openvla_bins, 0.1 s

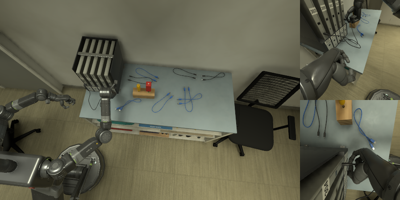R -338 -88 1329, -50 -41 76, 55 53 65, 0, tips 16 43 103, 22 54 106, 7 45 62, -10 43 56, -22 42 51. L -638 53 1305, 28 73 62, -79 54 -27, 12, tips 17 -28 106, 17 -66 108, 6 -44 74, -10 -40 66, -21 -39 60. Base. Camera 1354, 1 -36 -93

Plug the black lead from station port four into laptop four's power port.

128 128 128 128 128 128 0 128 128 128 128 128 128 128 128 128 128 128 128 128 128 128 128 128 128 128 128 128 31 128 128 128 128 128 128 128 128 128 128 128 128 128 128 128 128 128 128
